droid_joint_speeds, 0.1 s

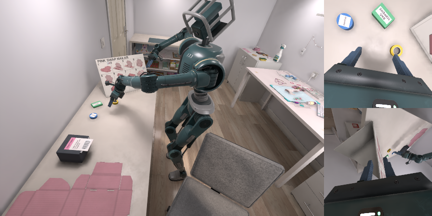R joints 36 105 -67 103 161 -47 117, 361 -422 985, 42 65 -63, -47 75 47, 30. L joints 86 13 -112 72 71 -50 53, 603 30 889, 42 -12 -90, -30 -95 -1, 90. Torso joints 443. Base. Camera 369 943 1551, -11 -79 -61, -99 6 10

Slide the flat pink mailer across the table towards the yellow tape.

[0.00, 0.00, 0.01, 0.01, -0.01, 0.01, 0.02, 0.73, 0.01, 0.72, -0.01, 0.42, -0.18, 0.09, -0.07, 0.19, 0.001, 0.000, 0.000, 0.00]
